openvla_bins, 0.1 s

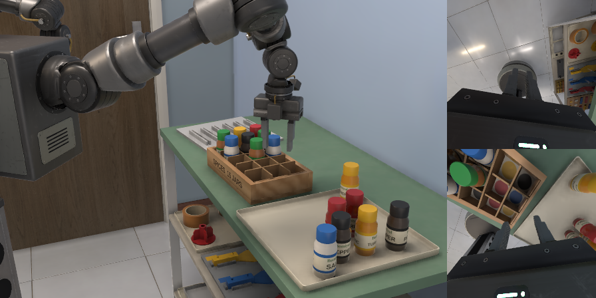R 133 -11 1246, 1 93 37, 94 12 -33, 50. L -516 -156 1646, 2 93 37, 99 4 -15, 16. Base. Camera 1375, -2 -93 -36

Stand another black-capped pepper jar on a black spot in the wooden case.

134 135 110 128 128 128 116 128 128 128 128 128 128 38 128 128 128
